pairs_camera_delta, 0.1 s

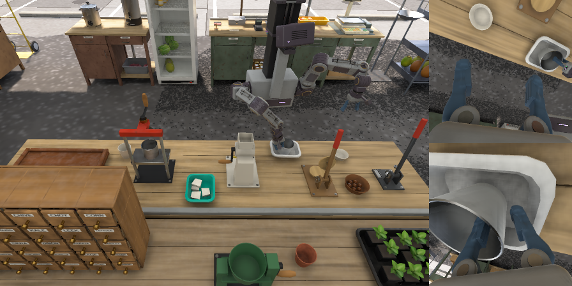R 443 26 1701, 29 64 71, -93 36 6, 26. L 783 -198 1440, -1 73 69, -99 7 -9, 72. Base. Camera 1247, 1 -73 -69

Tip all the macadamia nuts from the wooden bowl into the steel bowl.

R: position x=-2 y=-5 z=-6 | L: position x=+1 y=+5 z=+2 rotation rx=+0.0 ry=-1.2 rz=-0.5 | base forward=+0 left=+0 turn_left=+0.0
